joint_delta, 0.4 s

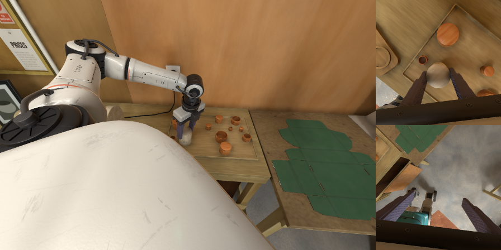R joints 156 33 -124 86 -39 103 -137, 389 -207 1276, 0 0 -100, 0 -100 0, 128. L joints 95 81 -114 109 -104 78 -50, 365 471 854, -3 17 -98, 99 17 0, 58. Torso joints 384. Base. Head 57 44. Camera 115 68 1357, 40 60 -69, 84 -55 0

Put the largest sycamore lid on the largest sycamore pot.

R500499500499501501500500 L551599566587522614466489 B500500500
